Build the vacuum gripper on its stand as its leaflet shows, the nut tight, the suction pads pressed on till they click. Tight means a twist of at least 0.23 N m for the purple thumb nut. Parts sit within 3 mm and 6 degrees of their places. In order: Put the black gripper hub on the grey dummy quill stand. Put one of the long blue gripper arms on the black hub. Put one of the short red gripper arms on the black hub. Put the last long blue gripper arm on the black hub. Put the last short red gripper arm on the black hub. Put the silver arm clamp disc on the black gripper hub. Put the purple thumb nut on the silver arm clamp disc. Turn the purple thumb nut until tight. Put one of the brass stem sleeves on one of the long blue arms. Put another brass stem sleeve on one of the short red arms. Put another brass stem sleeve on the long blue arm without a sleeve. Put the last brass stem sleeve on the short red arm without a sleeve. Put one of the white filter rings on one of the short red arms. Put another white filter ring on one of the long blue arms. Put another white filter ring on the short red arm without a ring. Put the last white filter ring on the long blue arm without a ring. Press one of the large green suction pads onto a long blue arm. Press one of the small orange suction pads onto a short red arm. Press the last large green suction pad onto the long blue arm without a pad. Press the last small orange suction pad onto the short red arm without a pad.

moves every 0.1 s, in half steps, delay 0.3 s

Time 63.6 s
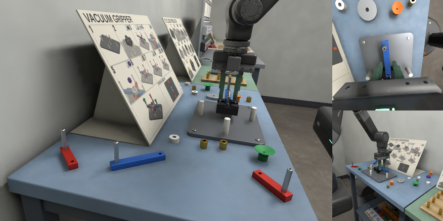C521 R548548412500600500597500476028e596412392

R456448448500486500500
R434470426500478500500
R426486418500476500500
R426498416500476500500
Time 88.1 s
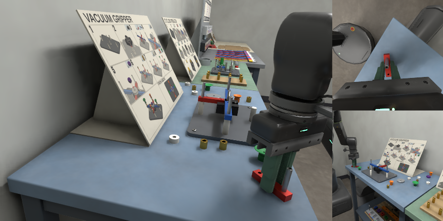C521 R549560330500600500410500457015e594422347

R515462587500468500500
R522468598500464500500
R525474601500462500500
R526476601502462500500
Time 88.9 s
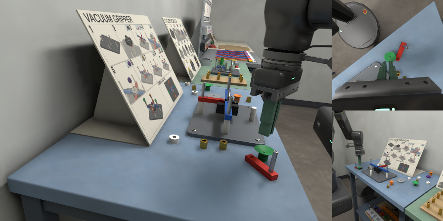C521 R554548358500600499432499427006e603411367

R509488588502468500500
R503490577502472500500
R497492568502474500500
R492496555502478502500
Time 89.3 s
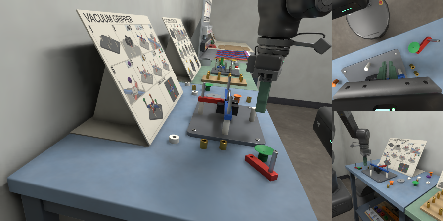C521 R558544380500600499454499411006e608407378

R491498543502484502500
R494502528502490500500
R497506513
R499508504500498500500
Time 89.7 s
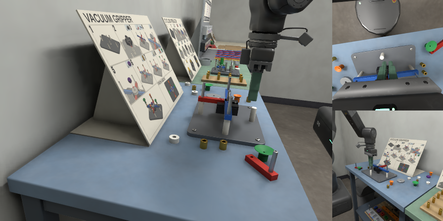C521 R558543395500600500474500404006e608407385

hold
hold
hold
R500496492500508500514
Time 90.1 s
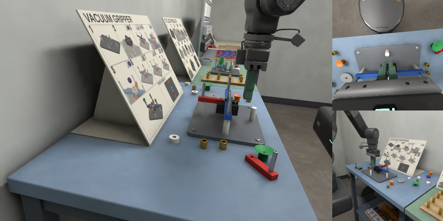C521 R557544398500600500477500403006e606407386

R500492480500516500500
R497492460500530500500
R495492442500546500500
R495494421500560500500
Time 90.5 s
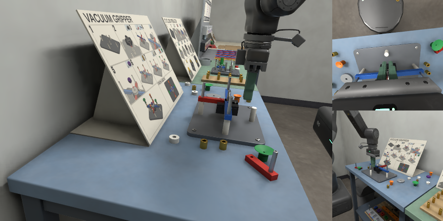C521 R557543396500600500472500404006e607407385

R494496409500570500500
R493498405500574500500
R491500404498574500500
R491502404498574500500
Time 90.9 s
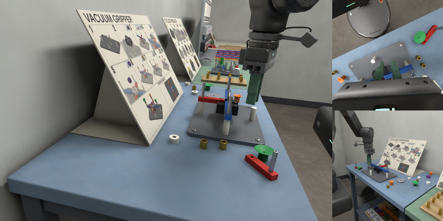C521 R556542383500600500441500419020e608407381

R491502404498574500500
R492502408498572500500
R493502415498568500500
R494502426500560500500
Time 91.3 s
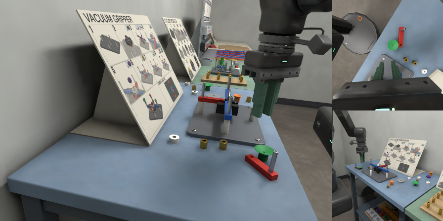C521 R553542360500600500405500468020e607409370

R494504438500550500500
R495504450498540500500
R498506464498530500500
R500508480498518500500
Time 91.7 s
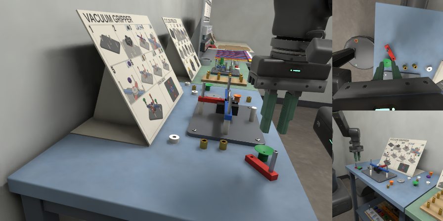C521 R552543343500600501401500512020e605411362

R501508494
R500506500
R500502502
hold
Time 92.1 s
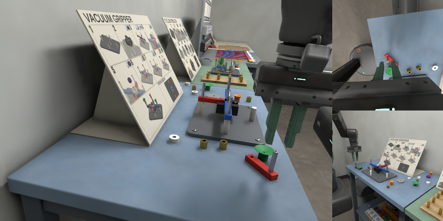C521 R551545338500600500404500527020e604412359

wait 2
R502506502
R502514502
R500526502
R500536502
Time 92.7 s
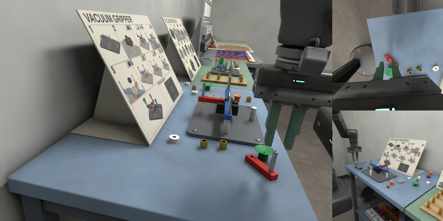C521 R551545338500600500404500527020e603413358

R502536502
R502528502
R503520503
R500512502
